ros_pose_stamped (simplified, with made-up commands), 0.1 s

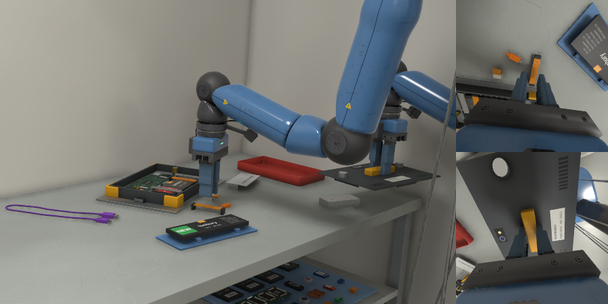R 394 112 954, 0 0 -100, -81 -58 0, 21. L 313 519 910, 0 0 -100, -91 41 0, 23. Base. Camera -1106 594 1317, 97 -8 -22, -7 -100 6
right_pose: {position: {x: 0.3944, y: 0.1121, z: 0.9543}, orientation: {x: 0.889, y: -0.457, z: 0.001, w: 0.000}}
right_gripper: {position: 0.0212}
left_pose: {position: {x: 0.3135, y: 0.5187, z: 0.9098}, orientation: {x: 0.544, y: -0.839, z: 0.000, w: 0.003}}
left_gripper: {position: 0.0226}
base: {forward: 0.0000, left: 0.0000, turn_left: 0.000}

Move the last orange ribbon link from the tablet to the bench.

right_pose: {position: {x: 0.3946, y: 0.1123, z: 0.9547}, orientation: {x: 0.889, y: -0.457, z: 0.001, w: 0.000}}
right_gripper: {position: 0.0000}
left_pose: {position: {x: 0.3470, y: 0.5301, z: 0.9210}, orientation: {x: 0.543, y: -0.839, z: 0.000, w: 0.003}}
base: {forward: 0.0001, left: 0.0001, turn_left: 0.000}
